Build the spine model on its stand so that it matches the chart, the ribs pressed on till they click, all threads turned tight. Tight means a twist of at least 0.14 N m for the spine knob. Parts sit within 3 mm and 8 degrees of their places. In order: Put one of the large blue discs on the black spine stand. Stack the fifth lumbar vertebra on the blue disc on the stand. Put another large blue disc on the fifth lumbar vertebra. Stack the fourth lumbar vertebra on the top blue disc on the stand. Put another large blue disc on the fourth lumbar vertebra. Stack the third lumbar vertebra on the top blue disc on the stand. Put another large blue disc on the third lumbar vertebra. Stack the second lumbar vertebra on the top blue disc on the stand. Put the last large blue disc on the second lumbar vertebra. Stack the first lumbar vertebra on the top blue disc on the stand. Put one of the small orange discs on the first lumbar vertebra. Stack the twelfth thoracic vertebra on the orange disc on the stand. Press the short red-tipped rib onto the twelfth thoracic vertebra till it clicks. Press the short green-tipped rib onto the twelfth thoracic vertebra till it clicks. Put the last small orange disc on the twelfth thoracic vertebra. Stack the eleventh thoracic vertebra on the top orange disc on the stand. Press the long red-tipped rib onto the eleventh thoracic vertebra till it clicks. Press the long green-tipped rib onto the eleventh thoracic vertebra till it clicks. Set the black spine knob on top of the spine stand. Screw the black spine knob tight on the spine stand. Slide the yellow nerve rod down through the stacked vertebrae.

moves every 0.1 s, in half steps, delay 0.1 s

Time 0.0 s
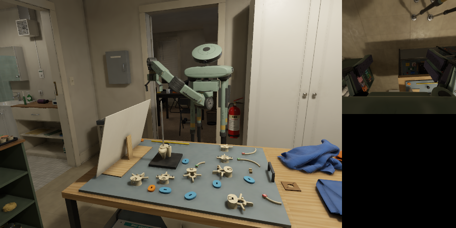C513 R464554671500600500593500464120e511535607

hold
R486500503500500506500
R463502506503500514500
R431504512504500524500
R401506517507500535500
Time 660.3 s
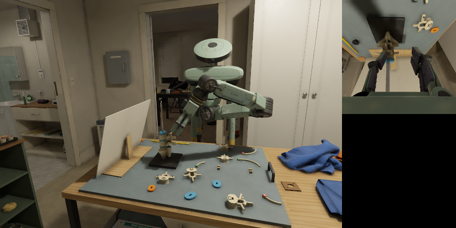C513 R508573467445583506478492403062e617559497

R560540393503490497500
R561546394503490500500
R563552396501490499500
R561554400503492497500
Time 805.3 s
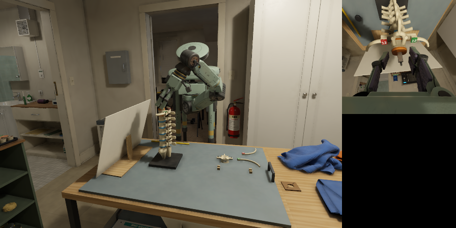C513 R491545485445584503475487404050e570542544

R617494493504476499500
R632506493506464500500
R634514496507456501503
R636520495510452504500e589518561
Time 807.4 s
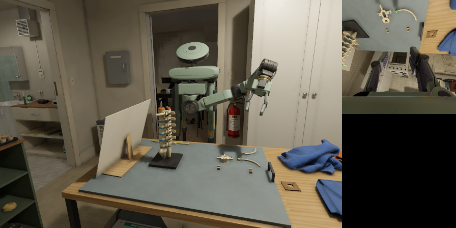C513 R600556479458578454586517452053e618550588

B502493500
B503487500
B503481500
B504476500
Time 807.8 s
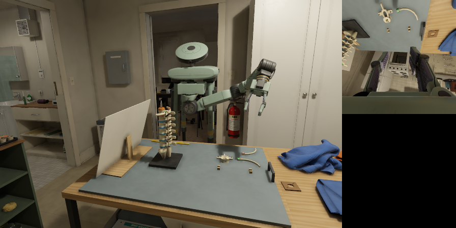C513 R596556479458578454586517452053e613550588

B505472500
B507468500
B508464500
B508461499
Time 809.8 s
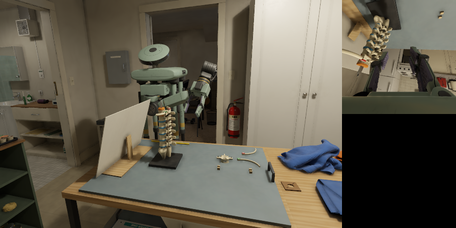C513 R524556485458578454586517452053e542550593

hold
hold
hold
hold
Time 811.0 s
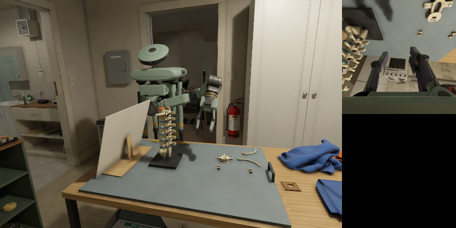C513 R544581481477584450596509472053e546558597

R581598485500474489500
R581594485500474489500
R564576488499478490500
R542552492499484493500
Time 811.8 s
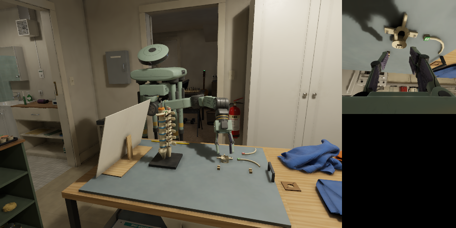C513 R565606477497585447600500494053e548565597

R500502500
R500518500
R500536497
R500544497
R500536497
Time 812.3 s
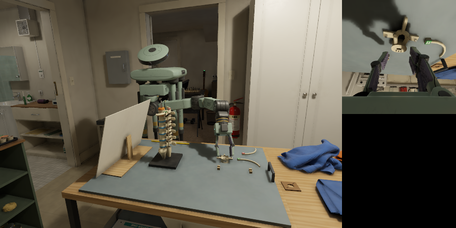C513 R565612476497585447600500494053e549568597

R499520499
hold
R500500500
hold
R500498500500500500478
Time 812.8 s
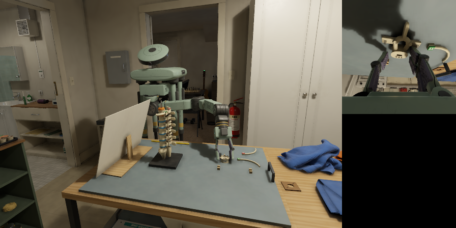C513 R565614476497585447600500494053e549569597

R500500500
hold
hold
hold
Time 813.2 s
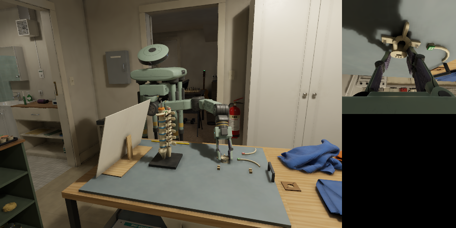C513 R565614476497585447600500494040e549569597

hold
hold
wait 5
R503502500
hold
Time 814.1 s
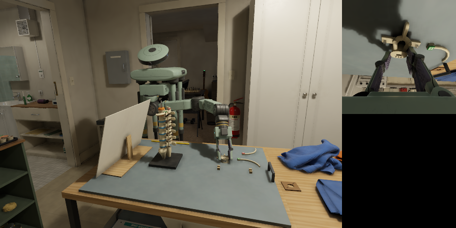C513 R565614476497585447600500494039e549569597

hold
hold
R492482503501502499500
R479460510503508497500
R456432521506518494500
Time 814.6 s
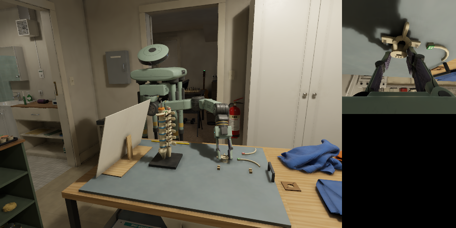C513 R564612477497585448600500493039e549569597

R436420532509528494500e497460511
R421418536511534494500e494460508
R412418539513538496500
R412422542511540497500
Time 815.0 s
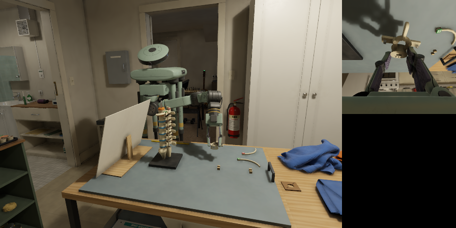C513 R550596483491588454596496474039e548560600

R411424543511542497500
R406422545508542497500
R404424545510544499500
R404428545508544500500
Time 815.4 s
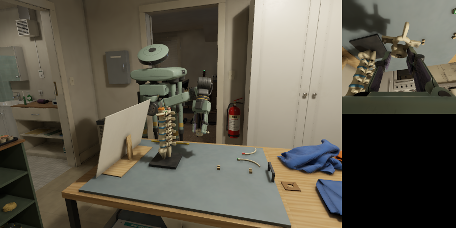C513 R532580493482591464585496447039e546552601

R411432541507542501500
R429446534504532501500
R446460525503524503500
R470480513503514503500
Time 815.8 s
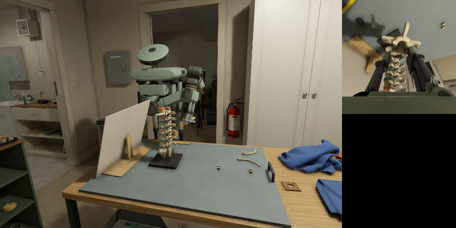C513 R515567501473593473568498426039e543545600

hold
hold
R500500500
hold
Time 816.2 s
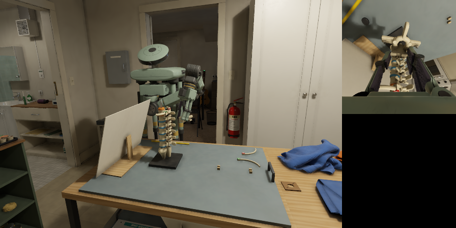C513 R513566502472593475565500424039e543545599

Re504518493
Re507526487
R500500500
hold
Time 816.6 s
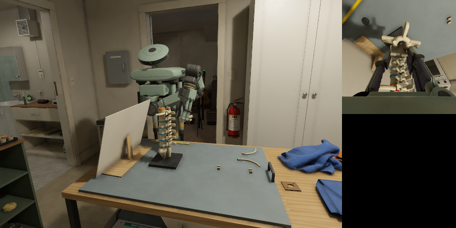C513 R513566501472593475566499424039e544548598

hold
hold
hold
B500502500
B500507500
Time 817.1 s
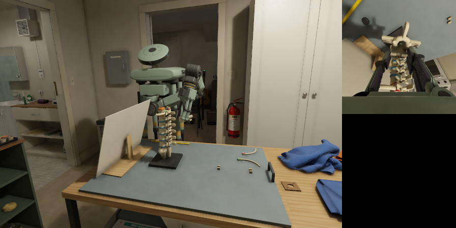C513 R513566502472593475566499424039e543548598

B499515500
B499523500
B499530500
B499536500
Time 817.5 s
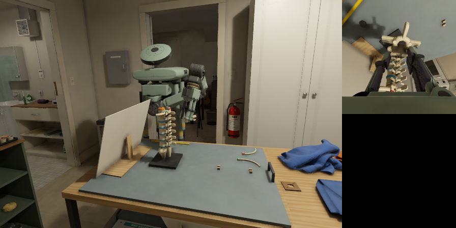C513 R520566500472593475566499424039e549548596

B498539500
B498540500
B498539500
B499537500
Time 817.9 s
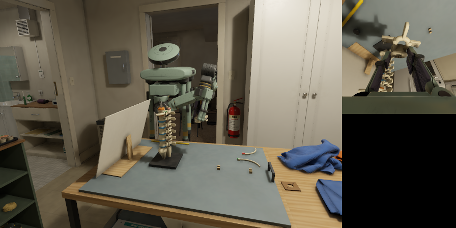C513 R537566496472593475566500424039e567548592

B499533500
B499526500
B499518500
B500509500
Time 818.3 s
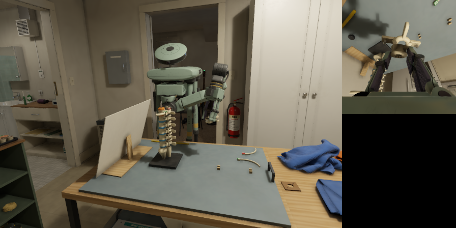C513 R549566493472593475565500424039e579548589

hold
hold
hold
hold
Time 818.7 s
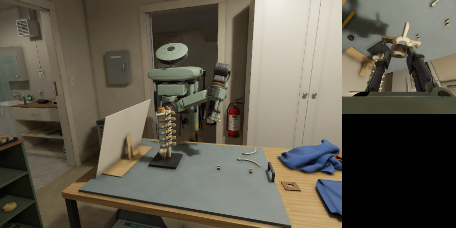C513 R549566493472593475566499424039e579548589

hold
hold
R479480499500508500500
R452464497501520501500
R418444494503532503500
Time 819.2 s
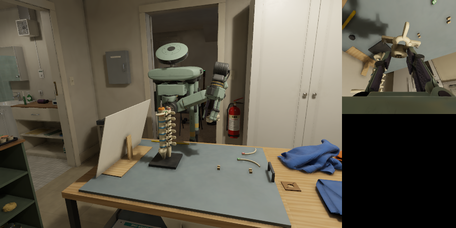C513 R546564492471593476563500422039e579547588

R400434493501540504500
R387426491500544506500
R387426491500544508500
R384424491499544510500
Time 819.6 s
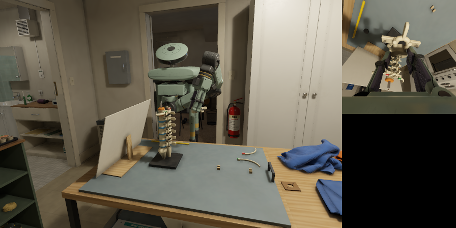C513 R523548491461591488534503406039e567540572

R381424491497546511500
R383426492496544513500
R388430492494542514500
R408444493494534511500
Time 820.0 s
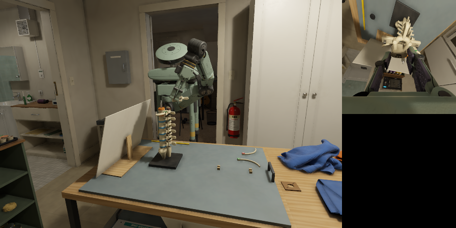C513 R499533489452588500503502400039e550534558

R432460494496526510500
R466480497497514506500
R489494500
hold
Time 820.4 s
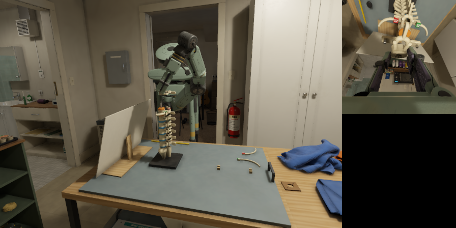C513 R489527489448586505490500400039e542532553

hold
R499510487501500501500
R494520477
R494530475501500501500
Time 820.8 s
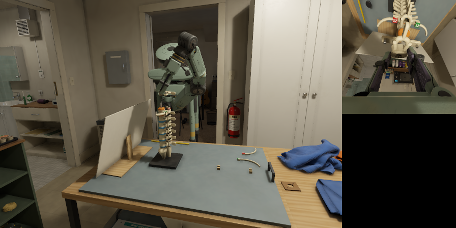C513 R489529487448585505491500400039e541533552

R496528482501500501500
R499518490
R497506497
hold
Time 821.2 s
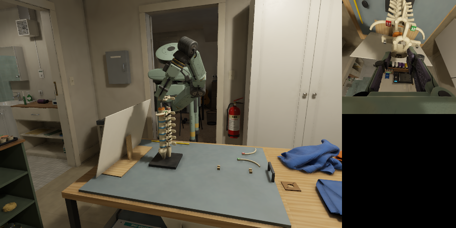C513 R488533484447585506490501400039e541535550

hold
hold
R500504500
R500508500
hold
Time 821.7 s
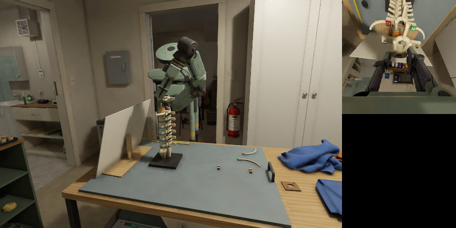C513 R488534484447585506491501400039e542536550

R503504500
hold
R503502500
hold
R503504500
R503506500
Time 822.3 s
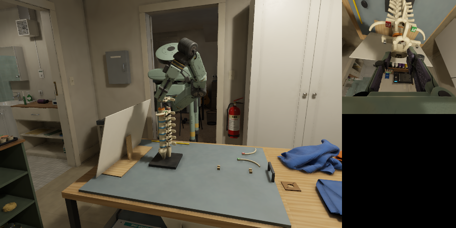C513 R488535484447584506490501400039e543536550

R501510501
R500512500
R500512500
R501508499
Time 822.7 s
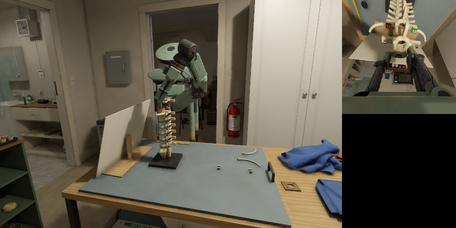C513 R488536484447585506490501400039e544537551

R503506500
R503504497
hold
R501502496
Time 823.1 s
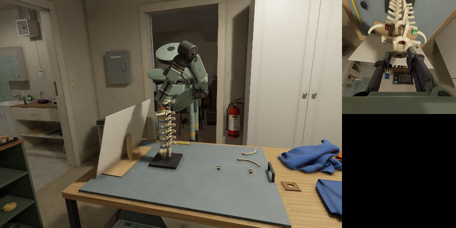C513 R488538484447584506490501400039e545538551

R501502499
R501506499
R503510500
hold
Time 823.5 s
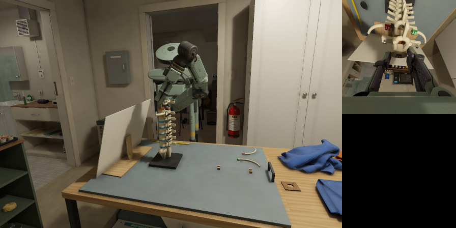C513 R488538484447585506490501400039e545538551

hold
hold
R500508500
R500516500
